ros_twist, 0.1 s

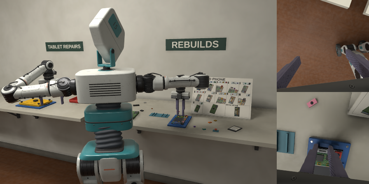R 352 -487 32, 0 0 -100, -42 -91 0, 28. L 269 410 179, 0 0 -100, 0 -100 0, 128. Base. Camera -1296 -157 616, 97 -2 -24, -2 -100 -4

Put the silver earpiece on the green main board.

right_twist: {linear: {x: 0.000, y: 0.000, z: 0.015}, angular: {x: 0.00, y: 0.00, z: 0.00}}
right_gripper: {position: 0.038}
left_twist: {linear: {x: 0.000, y: 0.000, z: 0.000}, angular: {x: 0.00, y: 0.00, z: 0.00}}
left_gripper: {position: 0.128}
cmd_vel: {linear: {x: 0.000, y: 0.000}, angular: {z: 0.00}}
